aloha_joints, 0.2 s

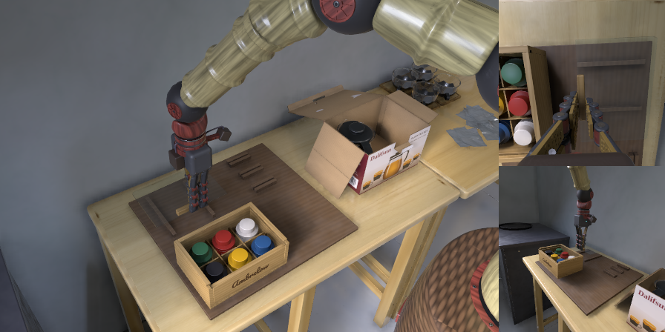R joints -5 39 30 70 0 40 -69, 705 60 845, 1 0 -100, 96 -28 1, 11. Torso joints 266. Camera 144 580 1640, 45 -58 -67, -78 -62 1
[-0.087, 0.681, 0.522, 1.224, 0.007, 0.696, -1.205, 0.09, 0.266]

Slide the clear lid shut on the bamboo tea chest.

[-0.107, 0.542, 0.555, 1.350, 0.009, 0.687, -1.187, 0.00, 0.266]
